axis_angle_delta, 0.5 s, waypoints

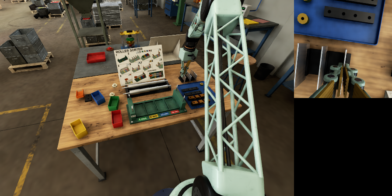R 921 -381 58, 0 0 -100, 0 100 0, 1. Base. Head -15 45. Camera 59 189 738, 68 -18 -71, -26 -97 0

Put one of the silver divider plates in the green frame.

position: -3.1 4.7 5.2; gripper: 0.0
head: -0.1 0.0
